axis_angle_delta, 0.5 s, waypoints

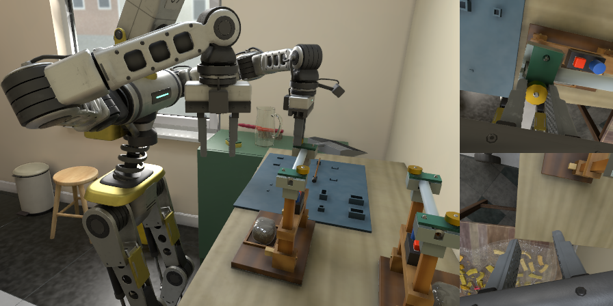R 401 -331 333, 1 0 -100, 94 35 1, 41. L 522 -26 274, 0 0 -100, -8 -100 0, 24. Base. Camera 583 -865 532, -27 90 -34, 96 29 2

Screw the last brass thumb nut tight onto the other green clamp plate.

right position: 0.0 0.0 0.0
left position: 0.0 -0.1 0.0; rotation: -0.17 0.06 0.98 2.0; gripper: 4.0
